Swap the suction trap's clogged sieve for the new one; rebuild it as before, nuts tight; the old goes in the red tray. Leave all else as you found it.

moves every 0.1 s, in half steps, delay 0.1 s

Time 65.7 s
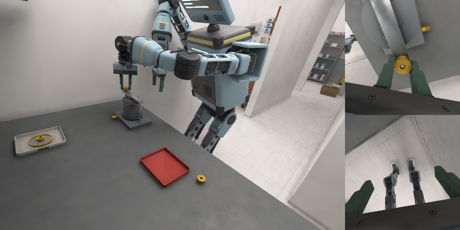C527 R486587508500600499457501590110e490468551 L448578463500600501403500474027e518532431

L501494497498436501500
hold
L501494497498496501500
hold
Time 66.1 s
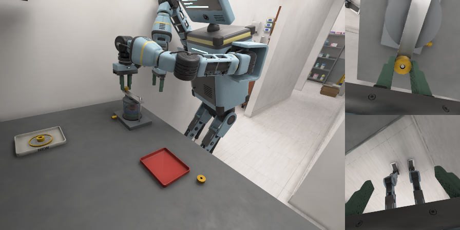C527 R486587508500600499457501590110e490468551 L448578463500600501427500432027e518533431

hold
L501494497498502501510
L501494497498502501508
hold
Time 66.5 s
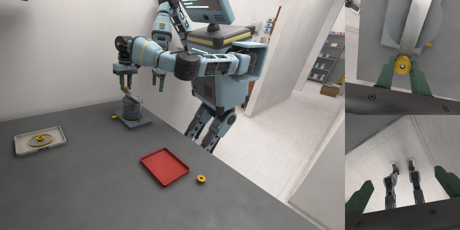C527 R486587508500600499457501590110e490468550 L448578463500600501427500431029e518533431

hold
L499502503499508498511
L499500503499548498500
L500500500500594500500e501490497
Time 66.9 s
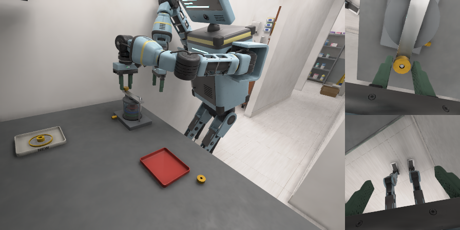C527 R486587508500600499457501590110e490468550 L448578463500600500426500433036e518533431

L502502499500612500500
L502500499500616500500
L500502500499616498500
L498500501499616498500e498492501
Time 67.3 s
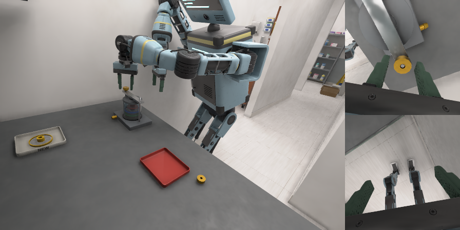C527 R486587508500600499457501590110e490468550 L448578463500600500400500506046e518532431

L500500500501618497500
L500500500502616499500
L500500500500616500500e502494499
L500500500500616500500
